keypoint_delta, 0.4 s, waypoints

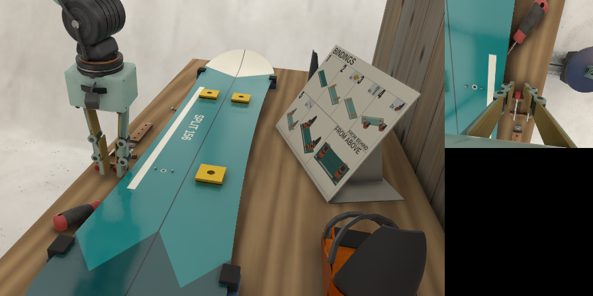R -222 479 821, 1 99 13, -99 -1 17, 28. Base. Camera 483, 3 46 89, 100 -7 0

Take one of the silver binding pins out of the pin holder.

R499508500501499500501500499 B500499500
